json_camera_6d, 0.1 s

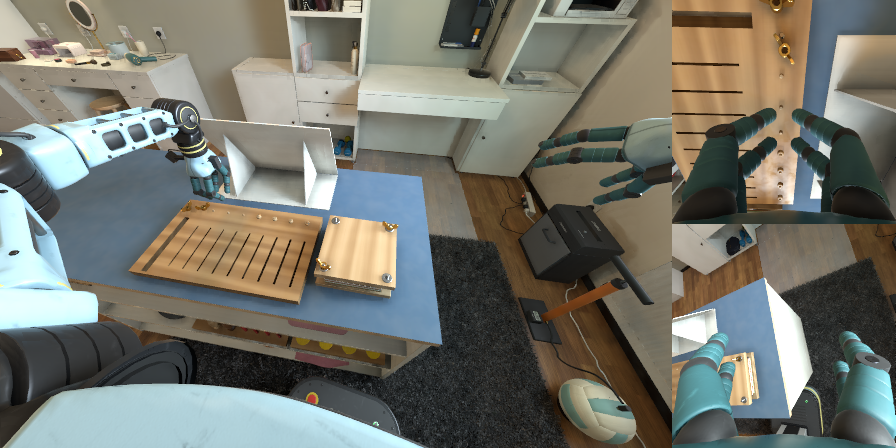R 416 -90 388, -11 9 99, 87 48 5, 112, tips 19 -66 131, 19 66 131, -19 66 131, -19 -66 131. L -346 -93 658, 1 65 76, 17 -75 64, 15, tips 18 16 131, 19 -16 131, -19 -16 131, -19 16 131. Base. Head 17 50. Camera 1331, 0 -65 -76
{"right": {"position": [0.416, -0.090, 0.388], "rotation": [0.472, -0.871, 0.136, 0.874, 0.483, 0.054], "gripper": 0.112, "thumb": [0.019, -0.066, 0.131], "index": [0.019, 0.066, 0.131], "middle": [-0.019, 0.066, 0.131], "ring": [-0.019, -0.066, 0.131]}, "left": {"position": [-0.346, -0.093, 0.658], "rotation": [-0.986, -0.118, 0.117, 0.165, -0.750, 0.641], "gripper": 0.015, "thumb": [0.018, 0.016, 0.131], "index": [0.019, -0.016, 0.131], "middle": [-0.019, -0.016, 0.131], "ring": [-0.019, 0.016, 0.131]}, "base": [0.000, 0.000, 0.000], "head": [0.295, 0.866]}

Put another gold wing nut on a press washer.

{"right": {"position": [0.416, -0.090, 0.388], "rotation": [0.473, -0.871, 0.135, 0.874, 0.483, 0.054], "gripper": 0.112, "thumb": [0.019, -0.065, 0.131], "index": [0.019, 0.066, 0.131], "middle": [-0.019, 0.065, 0.131], "ring": [-0.019, -0.065, 0.131]}, "left": {"position": [-0.415, -0.082, 0.689], "rotation": [-0.944, 0.254, -0.209, -0.329, -0.718, 0.614], "gripper": 0.015, "thumb": [0.018, 0.015, 0.131], "index": [0.019, -0.016, 0.131], "middle": [-0.019, -0.016, 0.131], "ring": [-0.019, 0.016, 0.132]}, "base": [0.000, 0.000, 0.000], "head": [0.295, 0.866]}
